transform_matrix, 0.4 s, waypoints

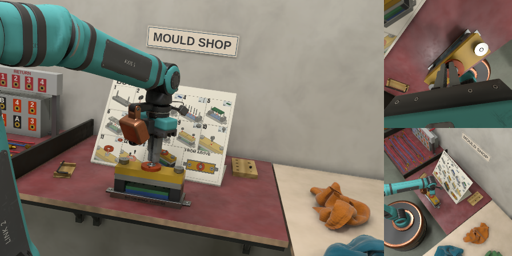R 470 14 116, 0 0 -100, -20 -98 0, 7. Base. Camera -311 -484 444, 87 43 -24, 47 -88 11
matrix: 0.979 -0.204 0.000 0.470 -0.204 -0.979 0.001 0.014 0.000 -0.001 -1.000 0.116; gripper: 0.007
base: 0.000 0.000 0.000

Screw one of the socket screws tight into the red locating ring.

matrix: 0.440 -0.898 -0.001 0.470 -0.898 -0.440 0.000 0.013 -0.001 0.001 -1.000 0.115; gripper: 0.000
